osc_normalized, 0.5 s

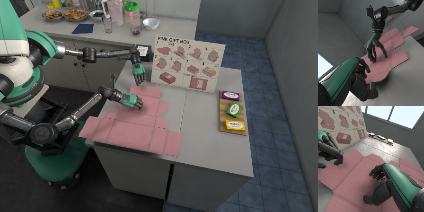R 649 122 821, 4 37 -93, 99 8 7, 60, tips 12 9 124, 21 83 125, 4 84 125, -12 85 121, -27 84 111. L 635 254 836, 20 -42 -89, -36 81 -46, 18, tips 17 -23 106, 17 -69 107, 6 -44 74, -10 -40 66, -22 -39 60. Base. Camera 933 -572 1672, -12 63 -76, 98 21 2

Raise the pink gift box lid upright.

[0.000, 0.000, 0.000, 0.000, 0.000, 0.000, -0.23, 0.000, 0.000, 0.000, 0.000, 0.000, 0.000, 0.000, 0.000, 0.000, 0.000, 0.000, 0.000, 0.000, 0.000, 0.000, 0.002, -0.066, 0.066, 0.000, 0.000, 0.000, 0.81, 0.000, 0.000, 0.000, 0.000, 0.000, 0.000, 0.000, 0.000, 0.000, 0.000, 0.000, 0.000, 0.000, 0.000, 0.000, 0.000, 0.000, 0.000]
